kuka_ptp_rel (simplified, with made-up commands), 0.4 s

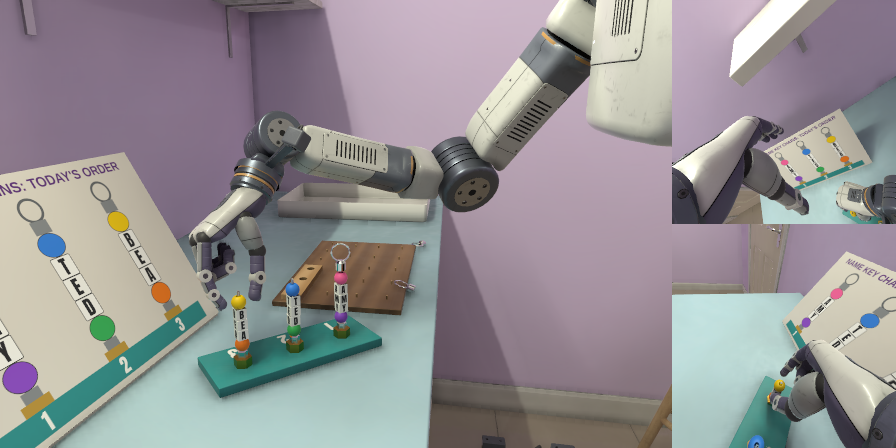R joints 32 15 -35 88 55 -72 -3, 533 0 112, -27 26 -93, 71 71 -1, 17, tips 15 25 124, 15 69 125, 7 44 67, -10 41 60, -22 41 54. L joints 101 10 -71 77 62 -97 61, 625 -19 495, 0 0 -100, -100 0 0, 96, tips 15 12 123, 21 -106 124, 4 -106 125, -13 -107 122, -28 -104 102. Torso joints 790. Camera 281 565 364, 21 -94 -26, -98 -21 -2

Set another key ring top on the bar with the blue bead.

R: PTP_REL {A1 -1.75, A2 1.60, A3 2.24, A4 6.52, A5 -5.84, A6 -1.73, A7 8.54}
R: GRIP(11.9)
R: SET_thumb({thumb_x -0.1, thumb_y 4.4, thumb_z -0.5})
R: SET_index({index_x -0.1, index_y -4.5, index_z -0.5})
R: SET_middle({middle_x -1.0, middle_y 0.5, middle_z 5.2})
R: SET_ring({ring_x 0.0, ring_y -0.3, ring_z 3.7})
R: SET_little({little_x 0.4, little_y -0.7, little_z 2.6})
L: PTP_REL {A1 0.01, A2 -0.02, A3 -0.01, A4 0.09, A5 -0.01, A6 -0.05, A7 0.09}
